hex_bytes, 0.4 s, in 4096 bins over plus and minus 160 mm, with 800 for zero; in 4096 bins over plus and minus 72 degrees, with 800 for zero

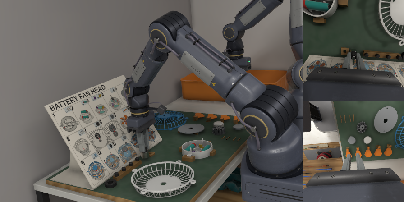R 299 406 1511, 0 100 0, -85 0 53, 16. L -83 526 1283, 0 100 0, -53 0 -85, 16. Base. Camera 590, -3 27 96, 99 11 0

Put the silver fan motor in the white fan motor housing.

800800800800800800DACAD4607661800800800FF7800800800
